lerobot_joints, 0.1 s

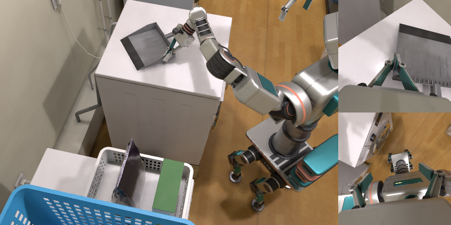R joints 155 -6 -97 55 -89 148 -170, 339 55 1402, 0 0 -100, 0 -100 0, 144. L joints -44 141 42 82 -127 112 74, 624 540 1124, 9 60 -79, 99 -14 0, 2. Torso joints 275. Camera -277 1176 2313, 43 -33 -84, -55 -84 5
{"right_j1.pos": 155.3, "right_j2.pos": -5.5, "right_j3.pos": -97.0, "right_j4.pos": 55.4, "right_j5.pos": -88.6, "right_j6.pos": 148.1, "right_j7.pos": -169.9, "right_grip.pos": 100, "left_j1.pos": -44.4, "left_j2.pos": 140.7, "left_j3.pos": 41.5, "left_j4.pos": 82.2, "left_j5.pos": -127.3, "left_j6.pos": 112.1, "left_j7.pos": 73.6, "left_grip.pos": 2, "t1.pos": 275.3}

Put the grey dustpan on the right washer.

{"right_j1.pos": 155.3, "right_j2.pos": -5.5, "right_j3.pos": -97.0, "right_j4.pos": 55.4, "right_j5.pos": -88.6, "right_j6.pos": 148.1, "right_j7.pos": -169.8, "right_grip.pos": 100, "left_j1.pos": -45.0, "left_j2.pos": 140.4, "left_j3.pos": 41.7, "left_j4.pos": 82.8, "left_j5.pos": -127.6, "left_j6.pos": 111.3, "left_j7.pos": 75.0, "left_grip.pos": 0, "t1.pos": 275.4}
